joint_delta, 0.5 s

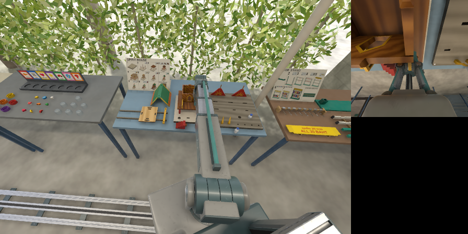R joints 24 84 115 116 0 -83 0, 680 -274 112, 0 0 -100, -41 -91 0, 7. Torso joints 707. Base. Camera 25 144 909, 58 -21 -79, -34 -94 0

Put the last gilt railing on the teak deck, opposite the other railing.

R500500502501500495500514 B500500500
